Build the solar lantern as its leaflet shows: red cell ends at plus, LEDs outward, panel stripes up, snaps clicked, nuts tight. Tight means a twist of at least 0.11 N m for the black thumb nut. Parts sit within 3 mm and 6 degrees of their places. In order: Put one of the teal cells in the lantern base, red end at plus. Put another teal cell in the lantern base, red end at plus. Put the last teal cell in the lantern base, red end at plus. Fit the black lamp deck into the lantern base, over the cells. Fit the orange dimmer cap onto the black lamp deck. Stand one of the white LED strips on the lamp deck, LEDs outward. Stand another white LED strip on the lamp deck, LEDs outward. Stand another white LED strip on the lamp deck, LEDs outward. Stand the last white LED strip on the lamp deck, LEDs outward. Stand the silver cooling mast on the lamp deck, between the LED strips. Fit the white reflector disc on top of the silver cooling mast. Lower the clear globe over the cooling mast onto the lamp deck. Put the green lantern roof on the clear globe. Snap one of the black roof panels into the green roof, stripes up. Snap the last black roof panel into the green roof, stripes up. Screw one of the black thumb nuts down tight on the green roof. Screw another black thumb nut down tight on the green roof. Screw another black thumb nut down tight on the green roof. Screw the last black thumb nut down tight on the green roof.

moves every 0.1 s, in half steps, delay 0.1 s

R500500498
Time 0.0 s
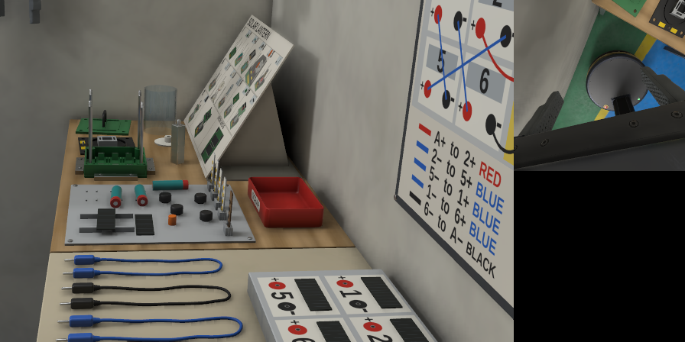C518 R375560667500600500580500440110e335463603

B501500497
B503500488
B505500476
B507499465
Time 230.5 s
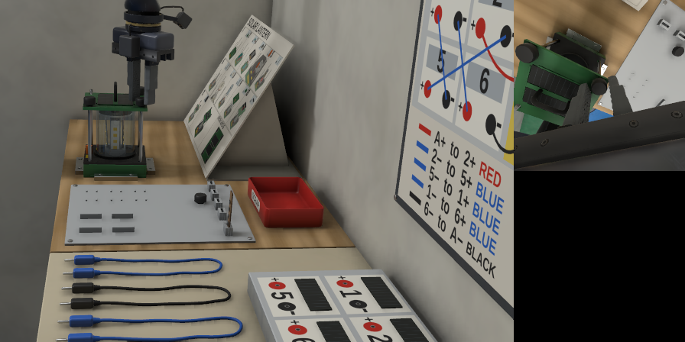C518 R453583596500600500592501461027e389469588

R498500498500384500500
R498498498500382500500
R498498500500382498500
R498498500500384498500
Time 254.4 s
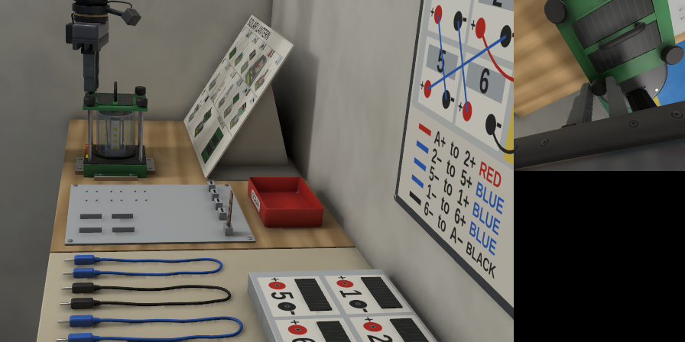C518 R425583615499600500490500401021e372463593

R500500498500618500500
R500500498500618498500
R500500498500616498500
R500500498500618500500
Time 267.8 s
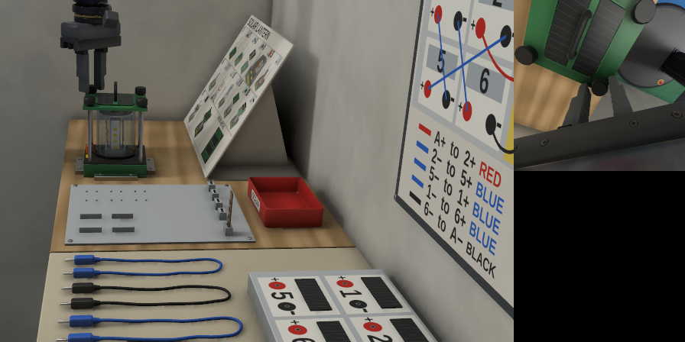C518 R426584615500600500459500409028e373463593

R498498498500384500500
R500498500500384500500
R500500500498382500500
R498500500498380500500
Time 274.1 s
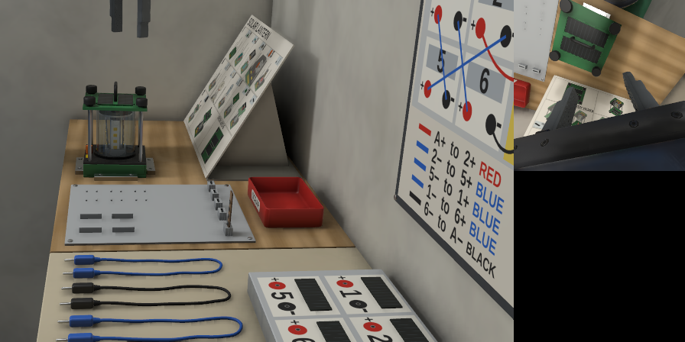C518 R447554618500600500425500566069e374463592

R518486501
hold
hold
hold
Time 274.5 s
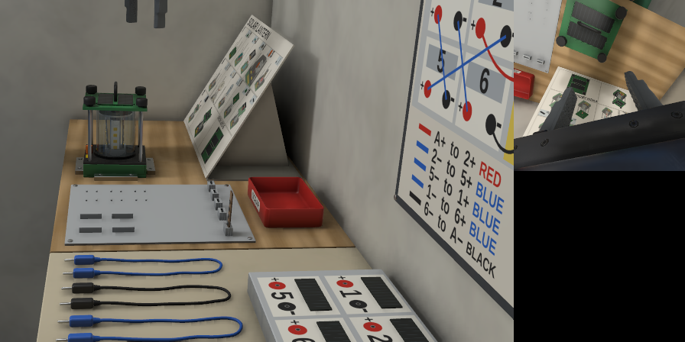C518 R450551619500600500425500566069e375464592

hold
hold
hold
hold
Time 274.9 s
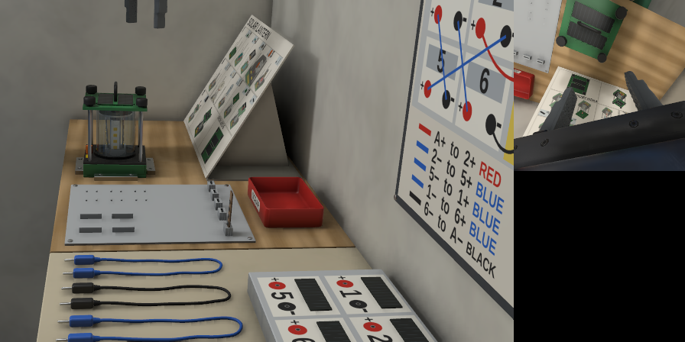C518 R450551619500600500425500566069e375464592

hold
hold
hold
hold
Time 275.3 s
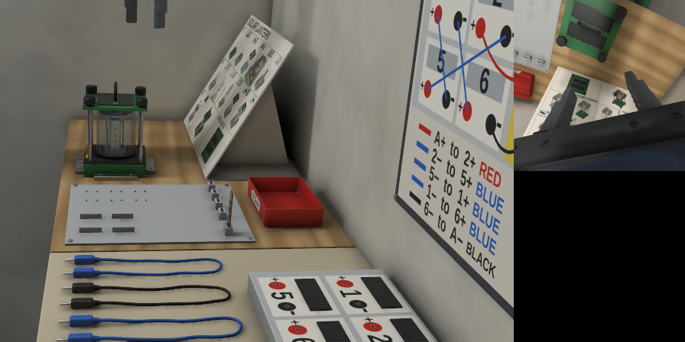C518 R450551619500600500425500566069e375464592

done
